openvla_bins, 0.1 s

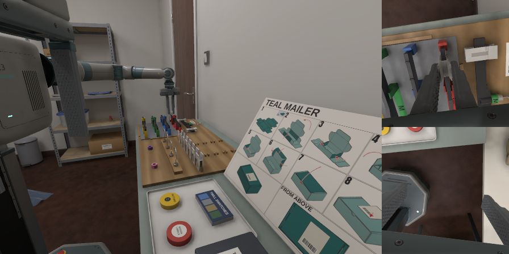R -164 22 203, 2 96 29, 6 29 -96, 128. L -137 -103 1255, 3 96 29, 95 -11 28, 19. Base. Camera 352, -3 -96 -29

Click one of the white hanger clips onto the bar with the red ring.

128 128 128 128 128 128 255 128 132 129 128 128 128 0 128 128 128
